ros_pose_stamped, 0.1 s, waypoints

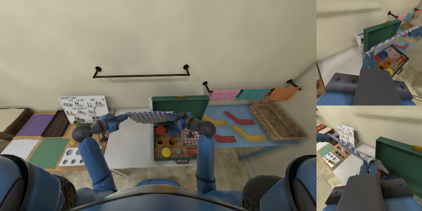R 502 -73 449, 63 63 -45, 71 -70 1, 8. L 492 198 446, 68 -58 -46, -65 -76 0, 2. Base. Head 0 50. Camera 152 0 982, 62 0 -78, 0 -100 0
right_pose: {position: {x: 0.5015, y: -0.0731, z: 0.4485}, orientation: {x: -0.787, y: -0.329, z: -0.483, w: 0.199}}
right_gripper: {position: 0.0078}
left_pose: {position: {x: 0.4919, y: 0.1980, z: 0.4463}, orientation: {x: 0.800, y: -0.297, z: 0.489, w: 0.180}}
left_gripper: {position: 0.0018}
base: {forward: 0.0000, left: 0.0000, turn_left: 0.000}
head: {pan: 0.002, tilt: 0.874}

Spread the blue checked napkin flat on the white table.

right_pose: {position: {x: 0.5012, y: -0.0731, z: 0.4477}, orientation: {x: -0.789, y: -0.328, z: -0.480, w: 0.200}}
right_gripper: {position: 0.0041}
left_pose: {position: {x: 0.4914, y: 0.1988, z: 0.4462}, orientation: {x: 0.799, y: -0.299, z: 0.488, w: 0.182}}
left_gripper: {position: 0.0003}
base: {forward: -0.0006, left: 0.0000, turn_left: 0.000}
head: {pan: -0.001, tilt: 0.874}
